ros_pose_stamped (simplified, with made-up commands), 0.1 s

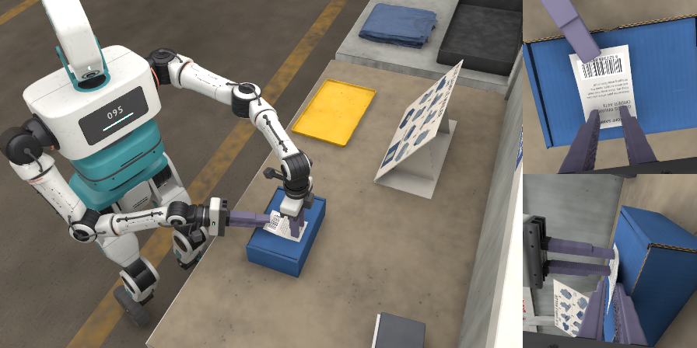R 551 163 99, 71 68 -17, -12 -12 -99, 12. L 635 210 94, 0 0 -100, -36 93 0, 30. Base. Camera 1181 -374 1187, -52 44 -73, 70 71 -7
right_pose: {position: {x: 0.5513, y: 0.1627, z: 0.0986}, orientation: {x: -0.705, y: 0.299, z: -0.254, w: 0.591}}
right_gripper: {position: 0.0122}
left_pose: {position: {x: 0.6354, y: 0.2098, z: 0.0936}, orientation: {x: -0.186, y: 0.983, z: 0.000, w: 0.002}}
left_gripper: {position: 0.0299}
base: {forward: 0.0000, left: 0.0000, turn_left: 0.000}

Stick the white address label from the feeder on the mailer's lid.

right_pose: {position: {x: 0.5523, y: 0.1629, z: 0.0978}, orientation: {x: -0.705, y: 0.299, z: -0.254, w: 0.591}}
left_pose: {position: {x: 0.6357, y: 0.2108, z: 0.0878}, orientation: {x: -0.186, y: 0.982, z: 0.000, w: -0.001}}
left_gripper: {position: 0.0300}
base: {forward: 0.0001, left: 0.0000, turn_left: 0.000}
